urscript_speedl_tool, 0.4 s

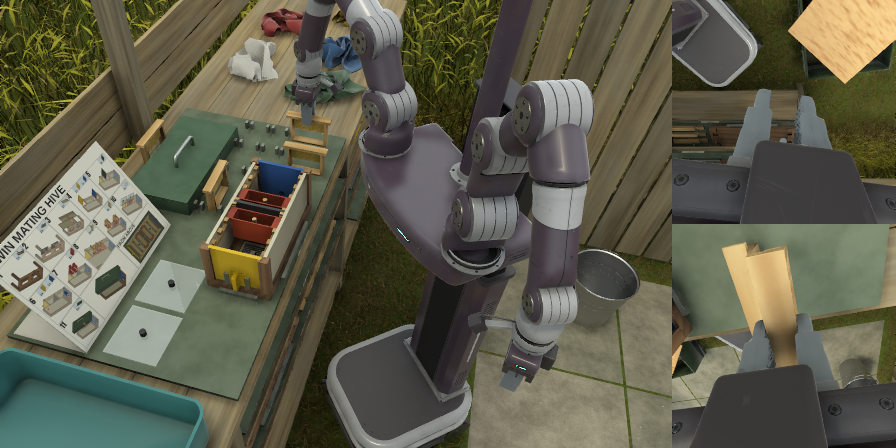R -52 966 1332, -1 100 1, 26 0 97, 23. L 337 881 466, 1 100 -1, -44 0 -90, 24. Base. Camera 1151, 2 73 68, 100 -3 0

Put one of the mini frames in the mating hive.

speedl(in_tool([0.015, -0.205, -0.137, 0.00, 0.00, 0.00]), a=5) # right
rq_move(255) # right
speedl(in_tool([0.000, 0.001, 0.000, 0.00, 0.00, 0.00]), a=5) # left
rq_move(190) # left
set_base([0.000, 0.000, 0.000])
